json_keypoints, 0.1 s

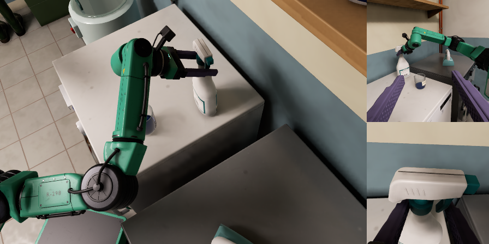R 528 -549 200, 51 -70 -50, -81 -59 0, 53. L 408 72 312, -15 -99 -7, -99 14 4, 80. Camera -2 -684 826, 47 21 -86, 25 -96 -10
{"right": {"points": [466.7, -464.8, 259.5, 557.5, -526.9, 199.4, 499.0, -570.1, 199.6]}, "left": {"points": [425.4, 190.7, 320.3, 358.3, 79.6, 313.8, 457.1, 65.1, 309.7]}}

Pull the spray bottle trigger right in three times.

{"right": {"points": [464.7, -466.9, 259.3, 564.7, -522.3, 199.2, 487.7, -579.1, 199.5]}, "left": {"points": [425.5, 190.8, 320.1, 358.5, 79.6, 313.7, 457.3, 65.2, 309.7]}}
